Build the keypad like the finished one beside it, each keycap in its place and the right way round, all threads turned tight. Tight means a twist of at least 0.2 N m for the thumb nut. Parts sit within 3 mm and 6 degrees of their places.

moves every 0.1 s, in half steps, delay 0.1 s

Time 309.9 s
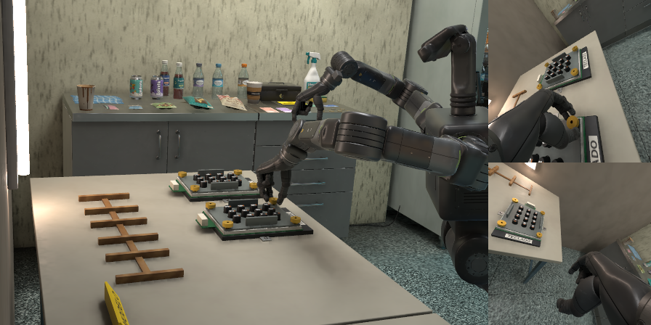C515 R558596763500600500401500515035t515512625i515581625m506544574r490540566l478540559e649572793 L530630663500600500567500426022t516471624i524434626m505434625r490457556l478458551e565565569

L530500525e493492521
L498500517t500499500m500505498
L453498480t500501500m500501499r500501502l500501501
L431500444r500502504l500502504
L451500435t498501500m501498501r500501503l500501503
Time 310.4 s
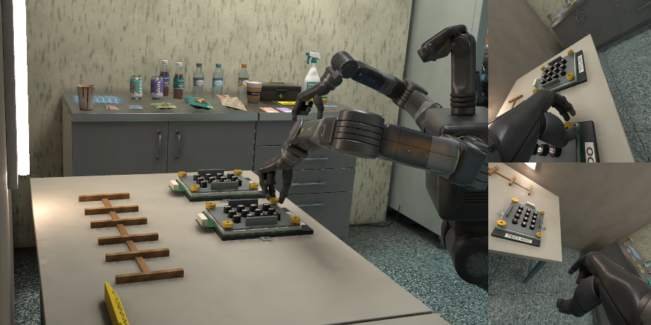C515 R558596763500600500401500515035t515512625i515581625m506544574r490540566l478540559e649572794 L527631662501600500566499425026t522476625i524434626m505436624r490458558l478459552e565566569

L488498458t492495499
L547498514r500500502l501500502e501490504
L573496555t499500500e489480534
L556496561t501500500r500500502l501502503e484482546
L514500536i500504499r500500502l501502503
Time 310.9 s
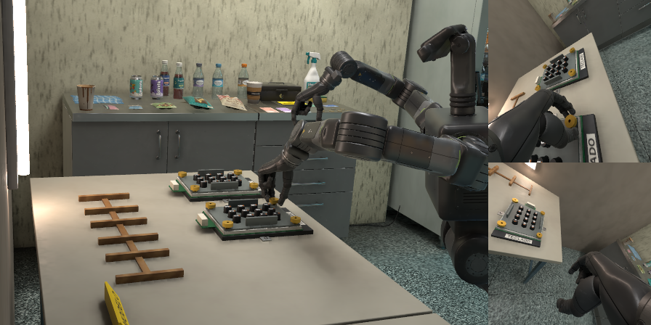C515 R558596763500600500401500515035t515512625i515581625m506544574r490540566l478540559e649573794 L534631665500600500567500425023t514471624i524434626m506433626r490458561l479460556e564564571

L456498483i500501500r500500502
L430500442r500500502l500500502
L451500435r500500502
L491498459t494494499
L547498514t498498500r500501501l500500501
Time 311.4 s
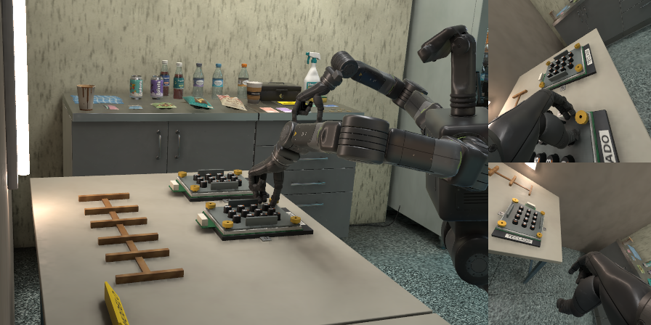C515 R558595763500600500401500515035t515512625i515581625m506544574r490540566l478540559e649573793 L525631657501600500567500426022t515472625i524435626m506435626r490458564l478461559e566567566

L575496554r500501501e489482534
L557498563e483482550
L514500538i500504499r500501501
L456498483
L430502440
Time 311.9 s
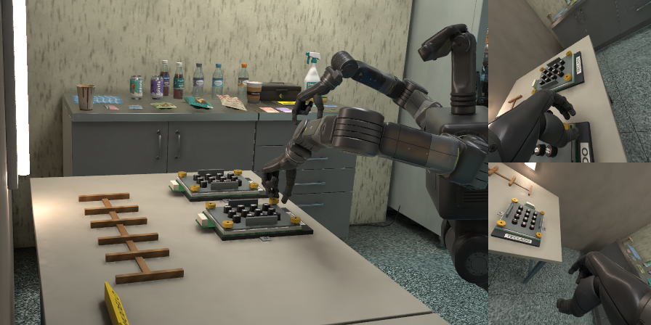C515 R559596764500600500401500515035t515512625i515581625m506544574r490540566l478540559e649572794 L531631666500600500566500425022t515471625i524435625m506435626r490460566l478461559e564564572

L449500435
L491496459t495495498
L550498515t499498499
L575496554e489482534
L557498563
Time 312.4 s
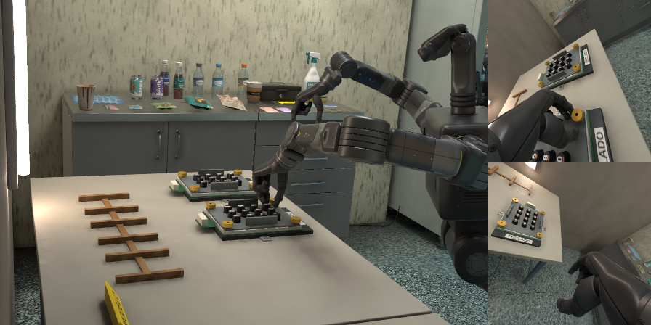C515 R558596763500600500401500515035t515512625i515581625m506544574r490540566l478540559e649572793 L531631662500600500567500426024t514471624i524432626m506432626r490460566l478461559e565565568

L514498536
L456498483
L428500443
L449500435
L491498459
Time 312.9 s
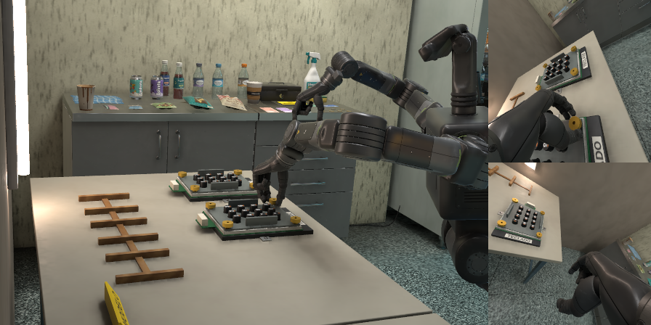C515 R558595763500600500401500515035t515512625i515581625m506544574r490540566l478540559e649572793 L524631658500600500567500426023t516473625i524435625m506435626r490460566l478461559e566566567

L550498515e501488504
L575496556e489480534
L557498563e483484544
L514500536
L456498483
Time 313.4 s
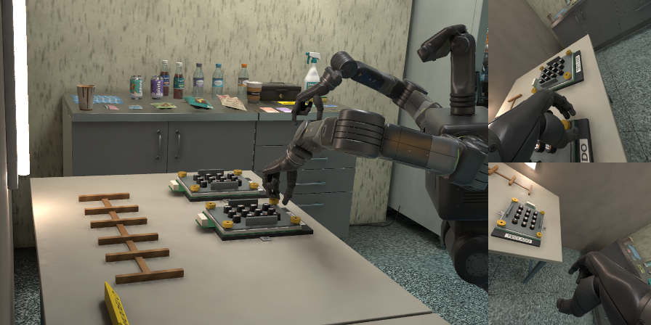C515 R558596764500600500401500515035t515512625i515581625m506544574r490540566l478540559e649573794 L533631667500600500567500425021t515471624i524435625m506434626r490460566l478461559e564564572

L430496442
L451500435
L491498459
L548498516e501488504
L574496557e488480539
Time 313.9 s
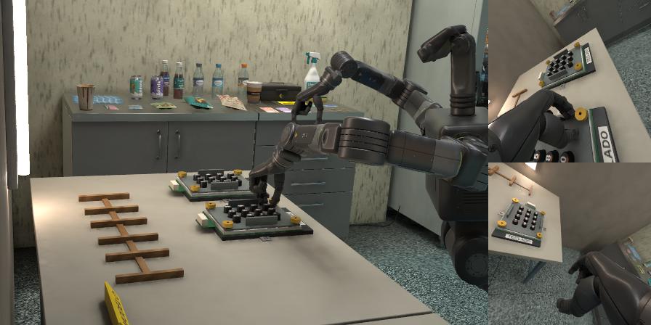C515 R558596763500600500401500515035t515512625i515581625m506544574r490540566l478540559e649573793 L527631658500600500567500426022t515471624i524433626m506435625r490460566l478461559e566566566

L557498563
L514500536
L458498482
L430500442
L451500435
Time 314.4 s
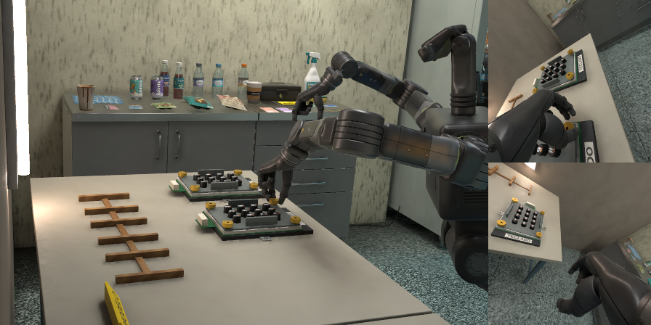C515 R558595763500600500401500515035t515512625i515581625m506544574r490540566l478540559e649572793 L527631662501600500567499425026t519476625i524435625m506435626r490460566l478461559e565566569

L491498459
L548498516e501488504
L574496557e489480534
L557498563e483486544
L514498536e488496530
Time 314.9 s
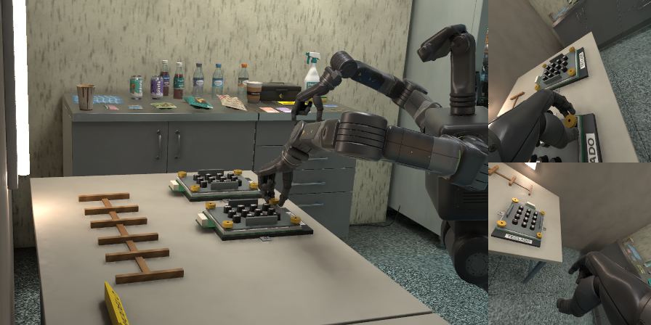C515 R558595763500600500401500515035t515512625i515581625m506544574r490540566l478540559e649572793 L534631665500600500567500425022t515471624i524435625m506433626r490460566l478461559e564564571

L458498482e499508496
L428498443e510514468
L449500435e516512458
L491498459e514502469
L550500515e500492506
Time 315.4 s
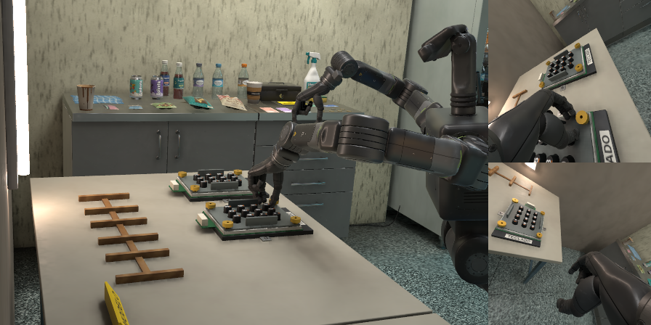C515 R558595763500600500401500515035t515512625i515581625m506544574r490540566l478540559e649572793 L525632657501600500567500426022t515472624i524435625m506435625r490460566l478461559e566566566

L575496556e488486532
L557498563e482490546
L514498538e486498533
L456496483e499506498
L430498442e511512466
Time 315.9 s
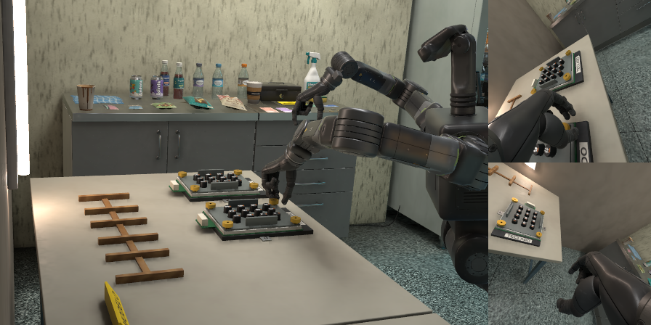C515 R558596764500600500401500515035t515512625i515581625m506544574r490540566l478540559e649572794 L531631666500600500567500425022t515472624i524435625m506435626r490460566l478461559e564565572

L451500435e516512458
L491500459e513502472
L547498514
L573496555
L557498563
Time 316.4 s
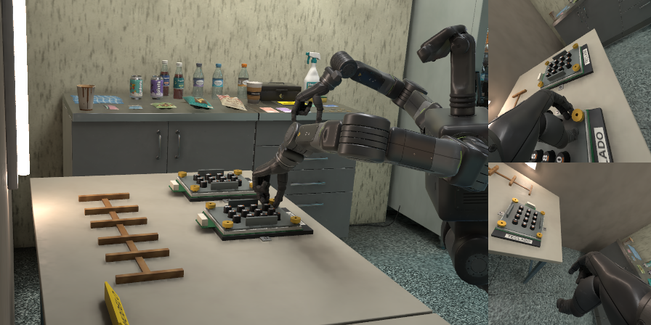C515 R558596763500600500401500515035t515512625i515581625m506544574r490540566l478540559e649573793 L530631662500600500567500426025t515471624i524431626m506432626r490460566l478461559e565564568

L514500538
L458498484
L430500442
L451500435
L488498458e515496471
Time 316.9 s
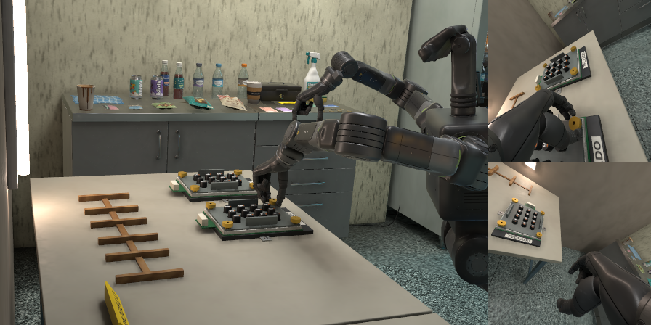C515 R558595763500600500401500515035t515512625i515581625m506544574r490540566l478540559e649572793 L524631658500600500567500426023t516473625i524435625m506435626r490460566l478461559e566567567

L534498511
L550496546
L541498545
hold
L504498501t501500500
